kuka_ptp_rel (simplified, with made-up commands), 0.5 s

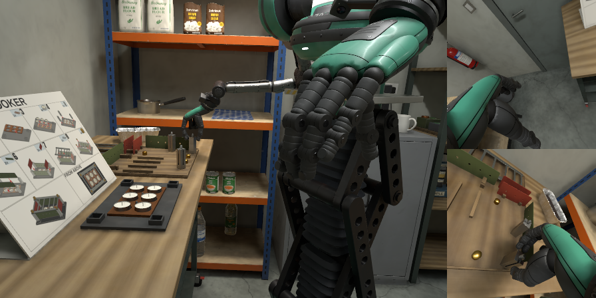R joints -47 12 46 116 23 -51 25, 156 -569 936, -1 -1 -100, 62 -79 0, 34, tips 15 22 125, 23 71 125, 7 72 125, -10 40 66, -21 39 59. L joints -13 48 15 130 42 -79 20, 392 337 1113, 0 1 -100, -100 1 0, 96, tips 15 12 123, 21 -106 124, 4 -106 125, -13 -107 122, -28 -104 102. Torso joints 462. Base. Camera 639 547 1191, -48 -85 -24, -87 48 3

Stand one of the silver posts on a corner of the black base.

R: PTP_REL {A1 0.52, A2 -0.33, A3 -0.44, A4 -0.87, A5 -0.62, A6 0.88, A7 0.13}
R: GRIP(26.9)
R: SET_thumb({thumb_x -0.1, thumb_y 5.3, thumb_z -0.1})
R: SET_index({index_x -0.1, index_y -4.2, index_z 0.0})
R: SET_middle({middle_x 0.0, middle_y -4.2, middle_z -0.1})
L: PTP_REL {A1 0.05, A2 0.02, A3 -0.06, A4 -0.02, A5 -0.01, A6 -0.01, A7 0.02}
